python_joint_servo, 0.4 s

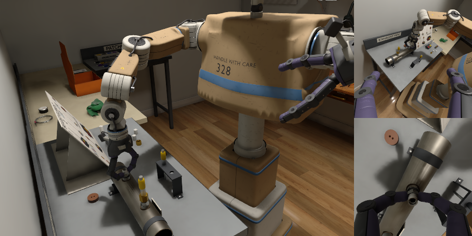R joints 91 2 -112 48 -73 15 -52, 489 -161 107, 0 0 -100, -98 -17 0, 14, tips 0 -16 129, 0 15 130. L joints 105 78 -63 111 -70 47 -167, 347 272 455, 21 -80 -56, -81 -46 36, 126, tips 0 75 146, 0 -74 147. Torso joints 602. Base. Camera 858 495 660, -61 -65 -44, -71 70 -6
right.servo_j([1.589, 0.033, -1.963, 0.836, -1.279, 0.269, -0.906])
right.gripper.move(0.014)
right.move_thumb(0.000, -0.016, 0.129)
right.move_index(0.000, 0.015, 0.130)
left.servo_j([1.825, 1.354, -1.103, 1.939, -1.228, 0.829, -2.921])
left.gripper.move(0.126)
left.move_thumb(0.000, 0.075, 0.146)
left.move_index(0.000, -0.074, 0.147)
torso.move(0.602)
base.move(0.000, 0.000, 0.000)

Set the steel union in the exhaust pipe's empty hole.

right.servo_j([1.568, 0.029, -1.938, 0.814, -1.288, 0.240, 0.043])
right.gripper.move(0.000)
right.move_thumb(0.000, -0.007, 0.124)
right.move_index(0.000, -0.001, 0.121)
left.servo_j([1.810, 1.362, -1.107, 1.948, -1.213, 0.824, -2.923])
torso.move(0.607)
